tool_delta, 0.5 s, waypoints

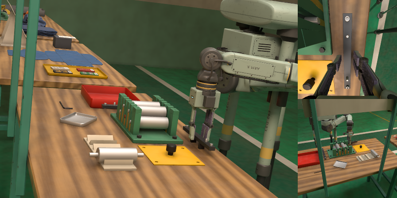R 218 435 1534, 0 100 -1, 95 0 31, 34. Base. Camera 474, 3 22 98, 99 -13 0

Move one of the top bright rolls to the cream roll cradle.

R501499461 B500500500
